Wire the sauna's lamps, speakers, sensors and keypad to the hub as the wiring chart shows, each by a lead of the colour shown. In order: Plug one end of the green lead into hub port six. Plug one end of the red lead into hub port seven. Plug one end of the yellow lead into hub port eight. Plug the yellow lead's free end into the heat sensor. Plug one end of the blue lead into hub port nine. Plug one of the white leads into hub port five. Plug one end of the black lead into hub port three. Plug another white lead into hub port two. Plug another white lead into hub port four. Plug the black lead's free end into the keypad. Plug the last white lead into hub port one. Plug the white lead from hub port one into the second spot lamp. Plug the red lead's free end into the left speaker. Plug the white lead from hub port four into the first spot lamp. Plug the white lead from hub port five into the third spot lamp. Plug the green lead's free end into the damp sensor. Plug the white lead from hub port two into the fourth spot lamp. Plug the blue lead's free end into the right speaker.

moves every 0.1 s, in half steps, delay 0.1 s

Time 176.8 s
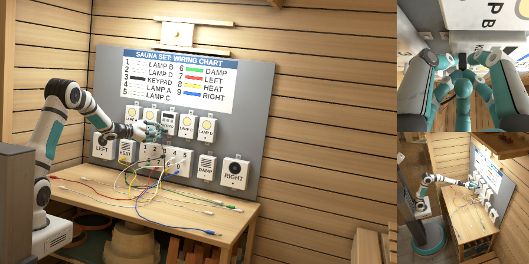C510 R465584714588499548538441429019t500476647i524492647m502508644r513483593l492501645e385539597

R506498500
R505500493
R502500490
R502498493m492490492l511504493
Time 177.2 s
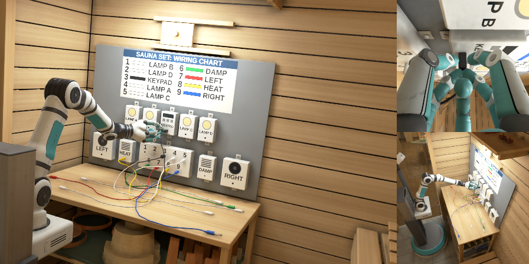C510 R465584714587500549539441430018t500476647i524492647m504505644r513483593l494497644e385538596

Rm491492492l510506493
hold
Rm492492492l510506492
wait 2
R500496494
hold
R500496494
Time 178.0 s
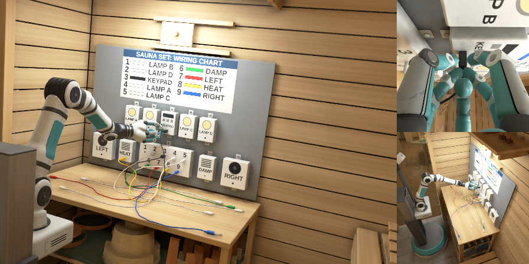C510 R465584713587500549539441430018t500476647i524492647m505504644r513483593l494497644e385538595

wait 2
Rm504506501l493498501
hold
Rm504506501l493498501
Rm505507501l493498500
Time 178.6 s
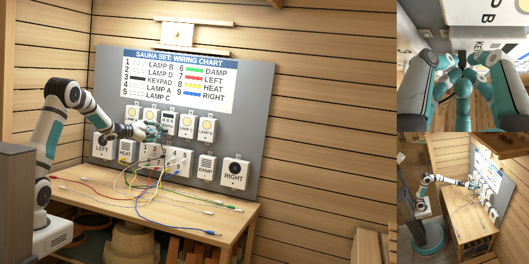C510 R465584713587499549539441430021t500476647i524492647m507508644r513483593l490495644e385538595

Rm503505502l495499502
Rm501503502l497500502
hold
Rm499500501
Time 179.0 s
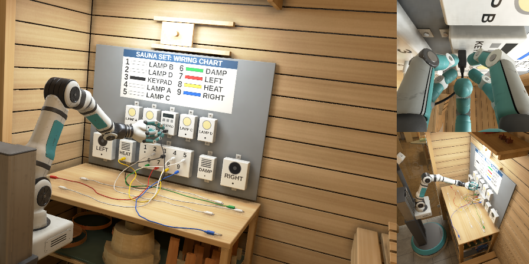C510 R465584713587500549539441430025t500476647i524492647m510513647r513483593l484494646e385538595

hold
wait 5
R481500490498496501500
R458500481497492503500
R440498475497486505500
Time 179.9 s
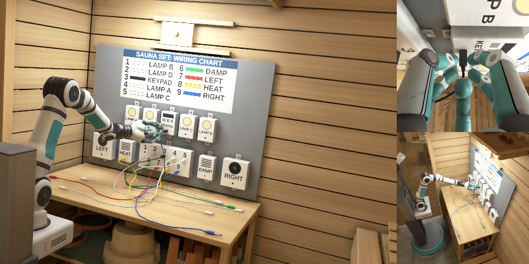C510 R460584711586501552542440432025t500476647i524492647m510513647r513483593l484494646e383536591

R432500476496478511500
R439502481494474515500
R447504487493472519500
R449506493492472522500
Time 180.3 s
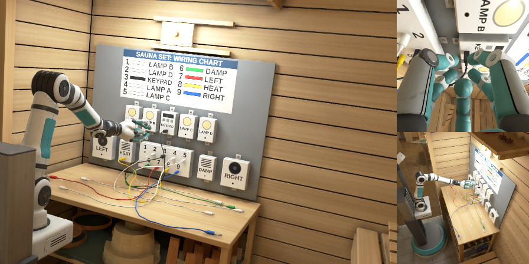C510 R445586708572514568562444446025t500476647i524492647m510513647r513483593l484494646e379531578

R452508493494472521500
R455512493492472522500
R458514494490472522500
R459516492490474522500
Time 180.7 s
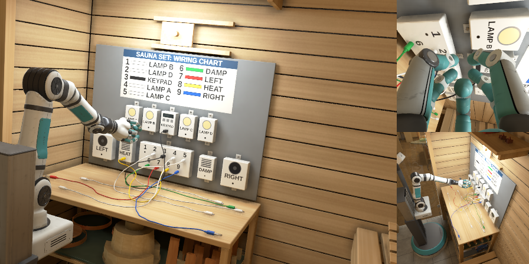C510 R435589708556527579578451461025t500476647i524492647m510513647r513483593l484494646e377529568

R463520490490474522500
R464522491488474523500l500501500
R467524492487476524500
R467524492485476523500
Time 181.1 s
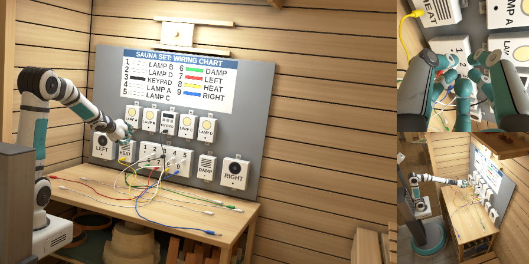C510 R426594706534542584591463481025t500476647i524492647m510513647r513483593l484495646e376529564

R469526492485476523500
R471526493484478524500
R471526493483478523500
R474528491483480523500
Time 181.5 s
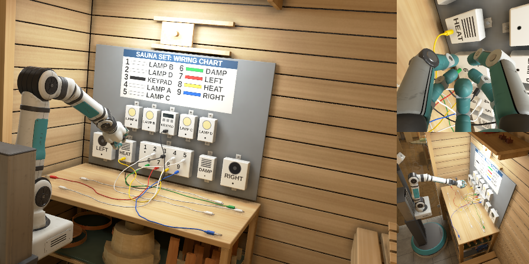C510 R418601705511556582598478501025t500476647i524492647m510513647r513483593l484495646e377529564

R475528492483480523500
R475530492480480522500
R476528494480480522500
R478530495480480522500
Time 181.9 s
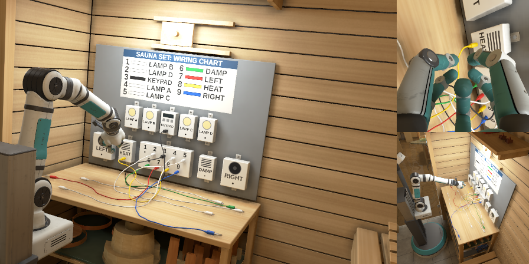C510 R411608703489568573598497518025t500476647i524492647m510513647r513483593l484495646e380530570

R479532494480480522500
R482532494480482522500
R482532494478482521500
R482534494478482521500
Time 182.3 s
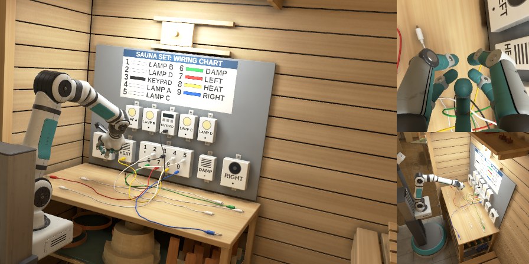C510 R406616702468575558594516530025t500476647i524492647m510513647r513483593l484495646e385532580

R485536494478482521500
R486538493477482522500
R486540493476482521500
R488542495477482519500
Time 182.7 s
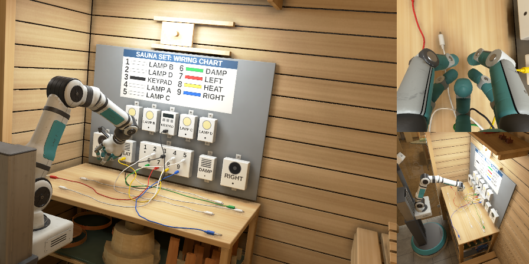C510 R402625701449577538585537538025t500476647i524492647m510513647r513483593l484495646e392538592

R489544493477484519500
R491546492480488517500
R492542494485490513500
R493524495491494508500
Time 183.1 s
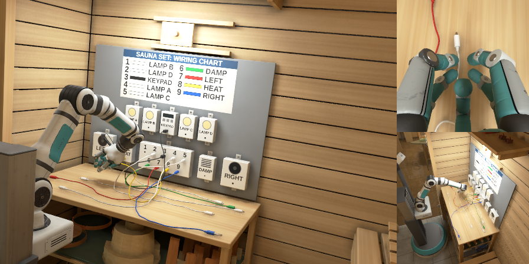C510 R400634699437575521575553539025t500476647i524492647m510513647r513483593l484495646e398545603

hold
R500498497
hold
hold
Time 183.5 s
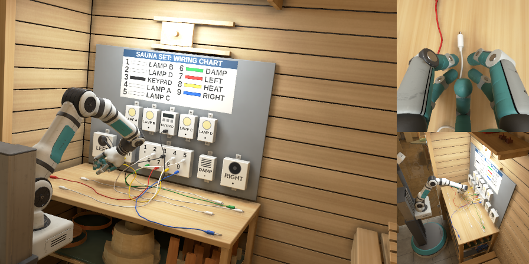C510 R399636699436574519574554539025t500476647i524492647m510513647r513483593l484495646e398546604

hold
R476508502500498500500
R451520507
R444526508500496500500
R451526507
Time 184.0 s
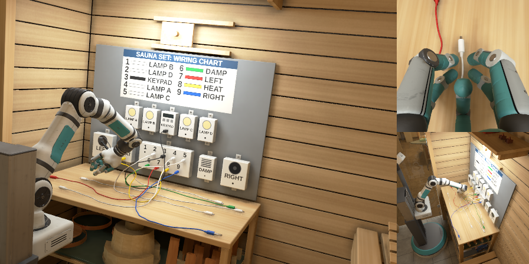C510 R392639700436574518574554540025t500476647i524492647m510513647r513483593l484495646e395546606

R467530504502496499500
R483530501
R494524500500498500500
R499514498
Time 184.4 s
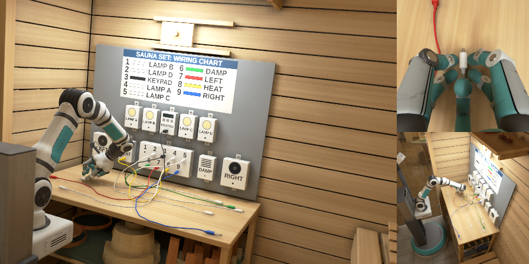C510 R386646702435575517573554542025t500476647i524492647m510513647r513483593l484495646e394548609

hold
hold
hold
Rm494493498l508502499
hold
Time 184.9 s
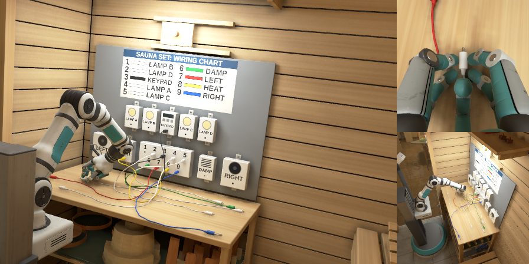C510 R386647702435575516573554542025t500476647i524492647m510513647r513483593l484495646e395548609

Rm494492497l509503498
Rm495493497l509503497
Rm494491495l511504494
Rm493491495l513505493
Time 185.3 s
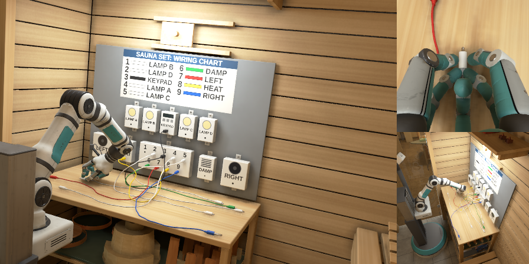C510 R386647702435575516573554542018t500476647i524492647m504505645r513483593l494497645e395548609

Rm492490493l513506491
Rm490489490l514507490
Rm488490490l513509490
Rm487491490l512510490
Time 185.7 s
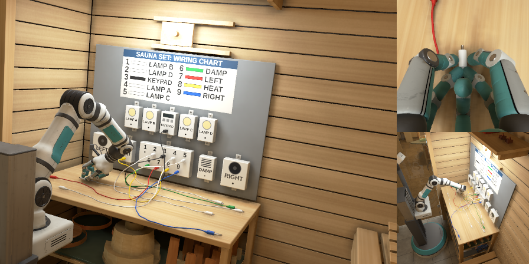C510 R386647702435575516573554542018t500476647i524492647m505503645r513483593l495496645e395548609

hold
hold
Rm493493493l509505493
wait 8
R502470496504500499500
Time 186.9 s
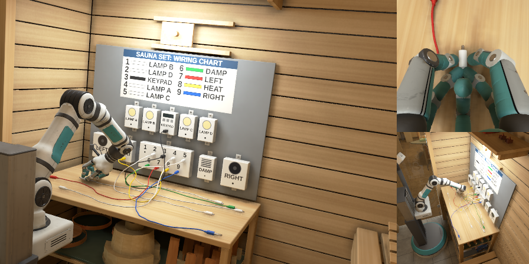C510 R386647702435575516573554542018t500476647i524492647m505504645r513483593l495497645e395548609

R502442496509504495500
R500438494501514489500
R500450497493524485500
R500458500491530484500
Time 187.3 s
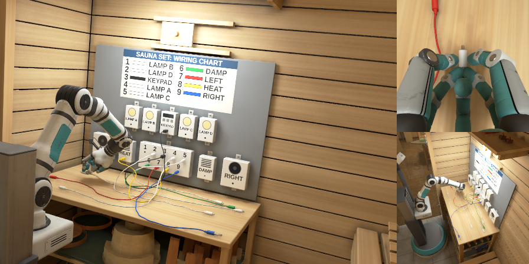C510 R386637701441578522579549537018t500476647i524492647m505504645r513483593l495497645e390542601

R502460499491532484500
R503460497493532485500
R506462498495534488500
R510462499497534490500
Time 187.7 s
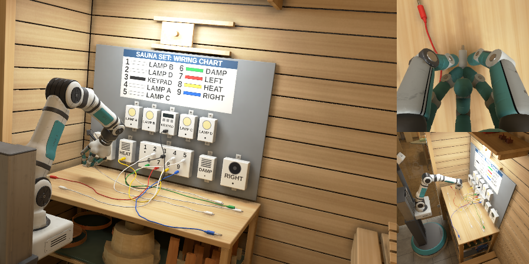C510 R387629702457585530590541514018t500476647i524492647m505504645r513483593l495497645e385536592

R512464498498534491500
R514468498501536492500
R520472499502536493500
R523474499503536495500
